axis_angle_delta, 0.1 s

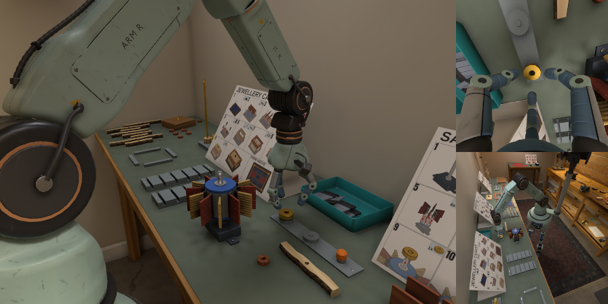R 387 -327 67, -1 0 -100, 19 98 0, 49, tips 0 -33 147, 28 16 147, -28 16 147. Base. Camera -334 -258 455, 93 9 -34, 9 -100 -3

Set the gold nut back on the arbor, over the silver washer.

position: 0.0 0.1 -0.7; rotation: -0.37 -0.93 0.00 0.5; gripper: 5.0; thumb: 0.0 0.0 0.0; index: 0.0 0.0 0.0; middle: 0.0 0.0 0.0
base: 0.0 0.0 0.0
